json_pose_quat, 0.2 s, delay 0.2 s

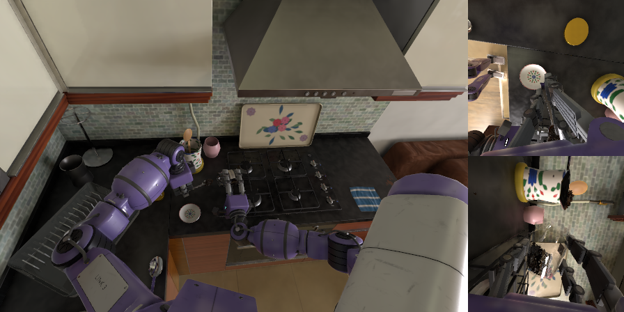R 649 120 112, 99 16 -3, 5 -12 99, 68. L 572 303 129, 5 -9 -99, 89 45 0, 9. Camera 67 178 931, 66 -7 -75, -2 -100 8
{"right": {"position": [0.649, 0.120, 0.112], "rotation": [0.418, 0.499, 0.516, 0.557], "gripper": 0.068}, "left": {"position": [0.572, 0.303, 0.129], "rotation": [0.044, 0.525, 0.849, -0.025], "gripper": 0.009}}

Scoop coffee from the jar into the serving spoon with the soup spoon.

{"right": {"position": [0.648, 0.125, 0.109], "rotation": [0.393, 0.522, 0.502, 0.567], "gripper": 0.059}, "left": {"position": [0.528, 0.311, 0.137], "rotation": [0.046, 0.424, 0.904, -0.026], "gripper": 0.007}}
